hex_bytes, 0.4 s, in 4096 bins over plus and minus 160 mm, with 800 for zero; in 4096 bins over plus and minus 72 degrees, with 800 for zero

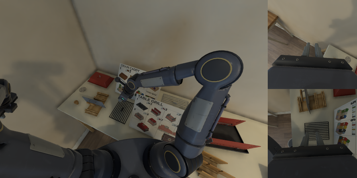R -88 550 366, -43 89 14, 38 4 92, 24. L -602 412 189, -62 78 -2, -2 0 100, 17. Base. Camera 789, 0 77 63, 100 0 0

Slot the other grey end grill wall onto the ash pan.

B5178DB21801757788C7E80780080E800800800D78800800800
